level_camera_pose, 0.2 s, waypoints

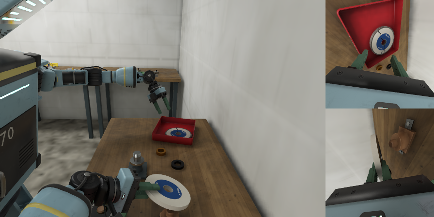R -13 452 469, 84 37 41, -33 93 -16, 13. L 20 439 1077, 45 82 -36, 64 -57 -51, 66. Camera 572, 1 37 93, 100 -3 0
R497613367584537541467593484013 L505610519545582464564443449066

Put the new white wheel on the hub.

R491611378587529539474596488000
